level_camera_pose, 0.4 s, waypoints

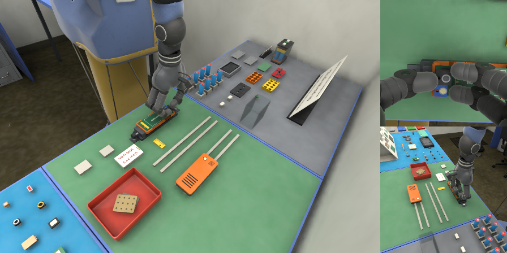R -34 478 500, -1 100 -2, -65 -2 -76, 13, tips 0 -18 159, 15 17 160, -15 18 160. Camera 1325, 6 75 66, 100 -8 0
R491620375499600498435498424013t500500500i500500500m500500500

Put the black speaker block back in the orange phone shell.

R492620375498600500436499423000t500512493i500491495m500491496
